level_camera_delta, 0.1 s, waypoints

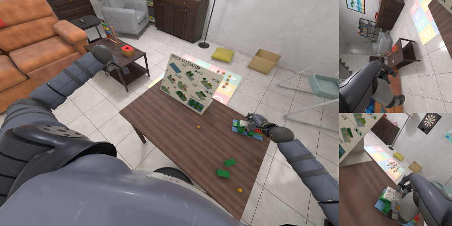R 455 606 308, -6 98 19, 28 -17 94, 16, tips 17 25 107, 17 67 108, 6 45 63, -10 42 56, -22 42 51. L -350 429 568, -57 82 11, -19 0 -98, 34, tips 15 -13 124, 15 -80 125, 6 -44 74, -10 -40 66, -21 -39 59. Base. Camera 731, 0 84 54, 100 0 0

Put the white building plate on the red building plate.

R566525499495501502485t500506498i501493497m500500500r499499501l501500500 L500500500500502500501t500501500i500500500m500500500r500500500l499500500
